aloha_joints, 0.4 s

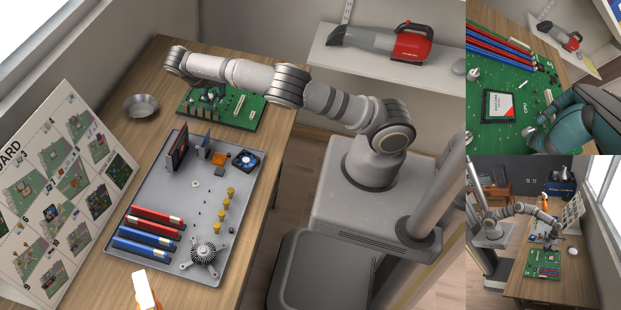R joints -19 64 -45 58 8 90 118, 527 -114 49, -1 0 -100, -68 -73 1, 8, tips 13 25 104, 13 53 105, 6 37 57. Torso joints 490. Base. Camera 207 797 926, 18 -63 -76, -95 -31 3
[-0.324, 1.112, -0.783, 1.008, 0.132, 1.565, 2.063, 0.10, 0.013, 0.025, 0.104, 0.013, 0.053, 0.105, 0.006, 0.037, 0.057, 0.490, 0.000, 0.000, 0.000]

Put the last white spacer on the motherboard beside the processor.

[-0.561, 0.820, -0.809, 1.415, -0.105, 1.147, 1.677, 0.10, 0.013, 0.025, 0.105, 0.012, 0.054, 0.105, 0.005, 0.037, 0.059, 0.490, 0.000, 0.000, 0.000]
